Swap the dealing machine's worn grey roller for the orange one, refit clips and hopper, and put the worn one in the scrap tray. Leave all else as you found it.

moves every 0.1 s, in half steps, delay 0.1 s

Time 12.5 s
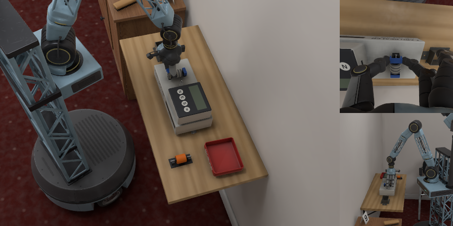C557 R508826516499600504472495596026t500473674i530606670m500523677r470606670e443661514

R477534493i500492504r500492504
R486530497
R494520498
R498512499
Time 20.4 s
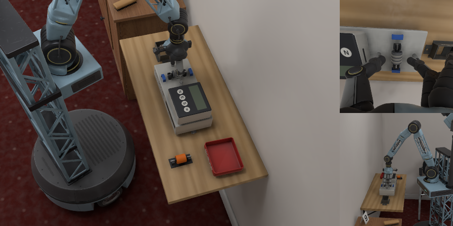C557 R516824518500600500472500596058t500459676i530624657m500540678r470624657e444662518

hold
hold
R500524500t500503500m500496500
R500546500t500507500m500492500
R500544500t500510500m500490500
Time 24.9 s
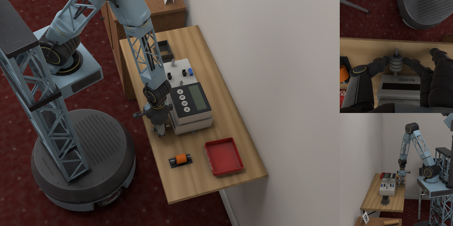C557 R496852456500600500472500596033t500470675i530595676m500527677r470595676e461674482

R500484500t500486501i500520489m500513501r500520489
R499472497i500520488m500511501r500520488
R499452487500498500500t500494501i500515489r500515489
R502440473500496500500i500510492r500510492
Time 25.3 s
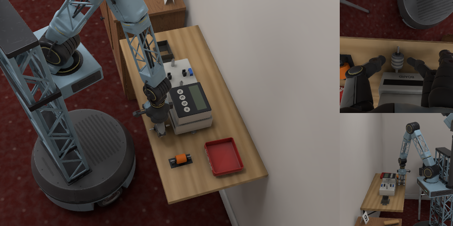C557 R496847456500600500472500596059t500458676i530615665m500540678r470615665e459672483

R510436450500492500500t500499500i500507494r500507494
R518446430500488500500
R533470412500488500500e502508473
R548492407500486500500i500501499r500501499
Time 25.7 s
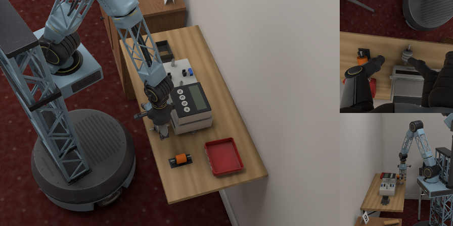C557 R499834444500600500466500594061t500457676i530624658m500542678r470624658e449667483

R561512412499486502500
R564524422497488501500
R561526442498492499500e536540445
R551524462
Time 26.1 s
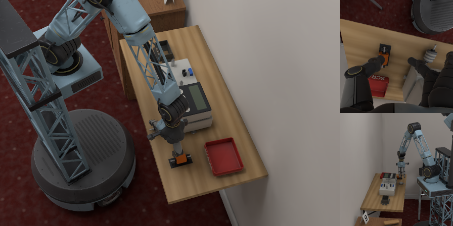C557 R512838425499600500457499590062t500456676i530624657m500542678r470624657e458674473

R534518477
R522514491
R510506497
hold
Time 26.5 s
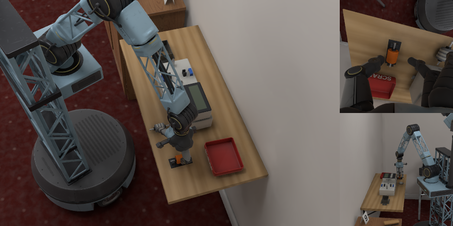C557 R518841421499600500456499590062t500456676i530624657m500542678r470624657e463680466

hold
hold
hold
R500500496
R499500491
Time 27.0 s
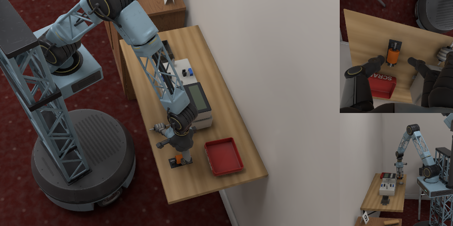C557 R518841421500600500456500590062t500456676i530624657m500542678r470624657e463680466

R501500487500502500500
R501500487
R500500494500502500500
hold
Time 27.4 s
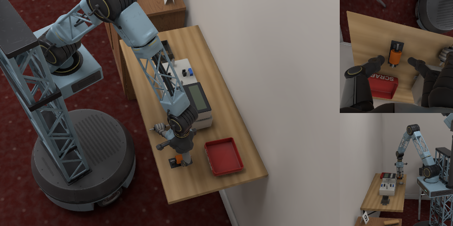C557 R518841418500600500457500590062t500456676i530624657m500542678r470624657e463681465

hold
hold
hold
R499524497t500504500m500497500
R499546497t500507500m500493500
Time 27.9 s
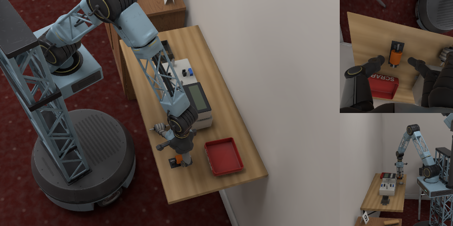C557 R518841418500600500458500591062t500456676i530624657m500542678r470624657e463681465

R501544498t500510500m500490500e512522473
R500526500t500511500m500489500e501512475
Rt500512500m500489500e499506487
Rt500503499m500497499
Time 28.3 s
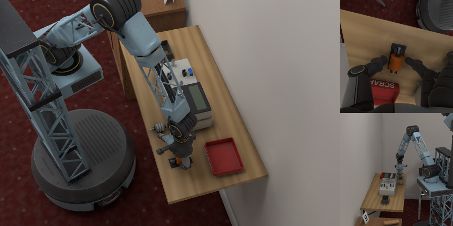C557 R518849418500600500458500591043t500465676i530624657m500532678r470624657e465685460

Rt500509497i500496504m500486496r500496504
Rt500516494i500493506m500475490r500493506
R500496500t500523492i500493506m500467486r500493506
R500490500t500521492i500492506r500492506
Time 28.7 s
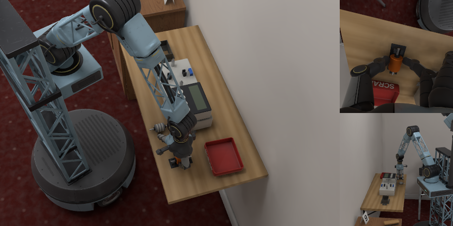C557 R518850418500600500458500591030t500472675i530621660m500525677r470621660e465685460

R500482500t500522492i500492506m500467486r500492506
R500474500i500492506r500492506
R497462503i500492505r500492505
R495446509i500492505r500492505
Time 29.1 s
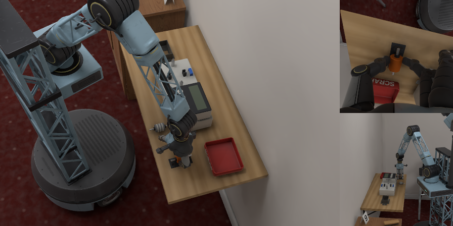C557 R518846418500600500458500591028t500473675i530612667m500525677r470612667e464683461

R488428521
R482416536i500493504r500493504
R475414555
R469420570
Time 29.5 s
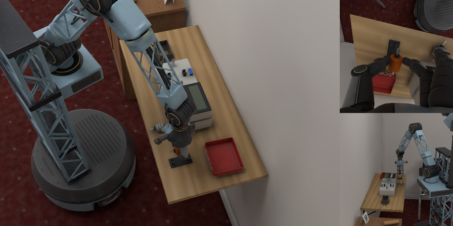C557 R516832422500600500458500591028t500473675i530603673m500524677r470603673e455674468

R469432582
R472442592i500498501r500498501
R476454602
R479464607
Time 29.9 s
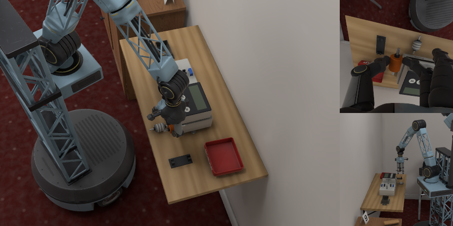C557 R510816439501600499458501591028t500473675i530599675m500524677r470599675e441663483

R484476611
R487484613
R494492613
R498500613
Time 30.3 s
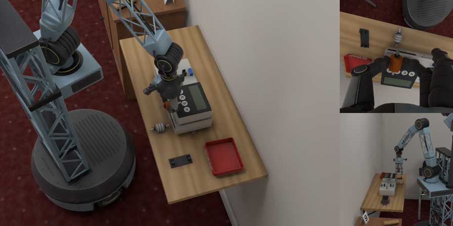C557 R506810466500600499458501591028t500473675i530599675m500524677r470599675e429657497

R504508613
R509514612
R513522612
R519528608
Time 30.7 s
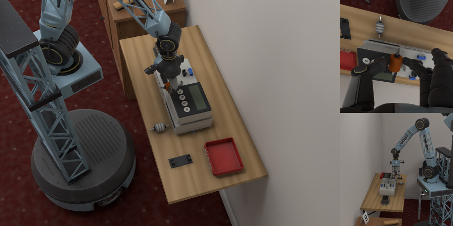C557 R507812488500600499458501591028t500473675i530599675m500524677r470598675e429657502

R526534602
R527540593
R525542576
R523538553503500499500
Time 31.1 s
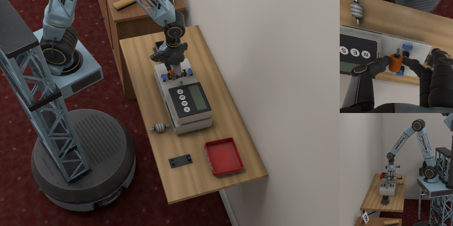C557 R513820512499600499458501591028t500473675i530598675m500524677r470598675e442661508

R517530530
R508522514
R502510505
hold
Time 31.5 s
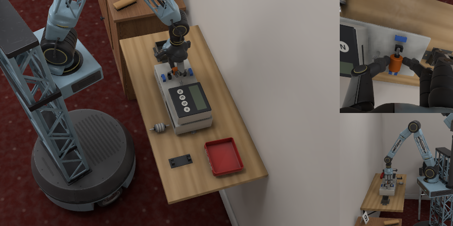C557 R516826518500600500458500591028t500473675i530598675m500524677r470598675e447663509

hold
hold
hold
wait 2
R500506500500502500500
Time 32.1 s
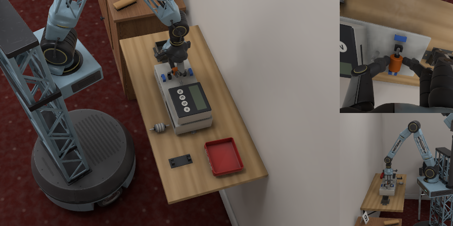C557 R516826518500600500458500591028t500473675i530598675m500524677r470598675e448663509

R497512501500504500500
R497516501
R499516502
R500516500
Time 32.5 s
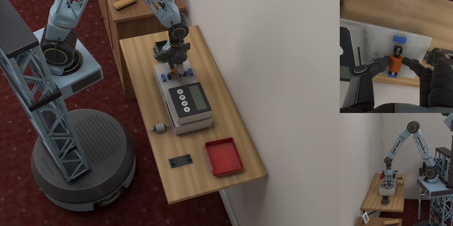C557 R515829518500600500459500591028t500473675i530598675m500524677r470598675e449664509

R500514500
R500508500
R500506500
hold
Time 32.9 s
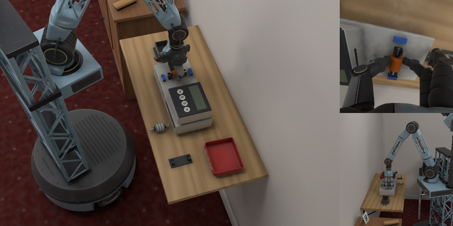C557 R515832518500600500459500591028t500473675i530598675m500525677r470598675e452665509

hold
R500504500t500517495i500499500m500475491r500499500
Rt500506499m500491498
Rt500499500i500501500m500500501r500501500
Ri500501500m500501500r500501500
Rt500499500
Rt500499500
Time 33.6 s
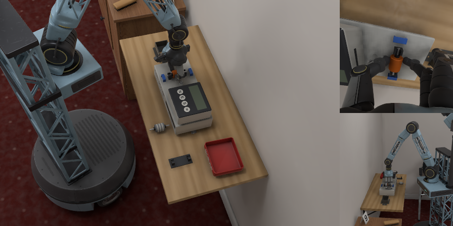C557 R515832518500600500459500591032t500471675i530599675m500527677r470599675e452665509

R500500500t500497500m500502500
R500496500t500492500i500508495m500507500r500508495
R496490499500502500500t500487500i500514491m500513500r500514491
R489482496500504500500t500488501i500519487m500513501r500519487
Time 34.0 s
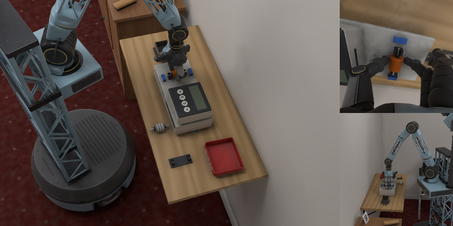C557 R515831518500600500460500592046t500464675i530605671m500534677r470605671e451665509

R473480492500510500500i500516489m500508501r500516489
R460480487500514500500i500512491r500512491
R454482485500514500500
R457488484500514500500i500503497r500503497
